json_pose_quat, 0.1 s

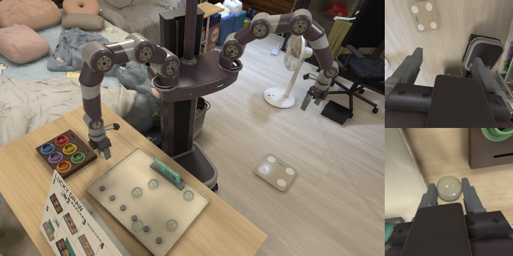R 134 -544 61, 1 0 -100, -93 -36 -1, 47. L 398 503 193, 0 0 -100, 0 -100 0, 94. Base. Camera 933 -576 1023, -58 37 -73, 48 87 7
{"right": {"position": [0.134, -0.544, 0.061], "rotation": [0.002, -0.825, 0.565, -0.002], "gripper": 0.047}, "left": {"position": [0.398, 0.503, 0.193], "rotation": [0.001, 1.000, 0.000, -0.001], "gripper": 0.094}, "base": [0.000, 0.000, 0.000]}

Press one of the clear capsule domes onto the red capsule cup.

{"right": {"position": [0.091, -0.579, 0.069], "rotation": [0.001, -0.781, 0.624, 0.002], "gripper": 0.037}, "left": {"rotation": [0.000, 1.000, 0.000, -0.001]}}
